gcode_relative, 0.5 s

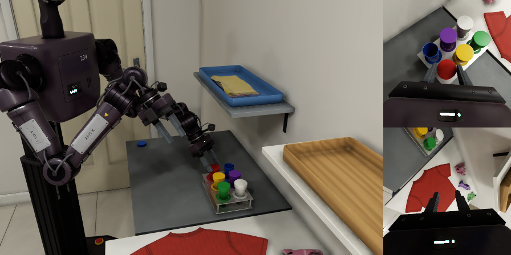R 537 -76 367, 59 2 -81, 81 3 59, 40. L 567 208 106, 58 -10 -81, -17 -98 0, 48. Base. Camera 917 -860 797, -35 84 -42, 92 38 -1

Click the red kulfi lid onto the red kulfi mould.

T1 G91 G1 X0.2 Y-0.3 Z-0.1
T2 G91 G1 X0.1 Y0.3 Z-1.8 A0.0 B0.0 C0.0 S42.3
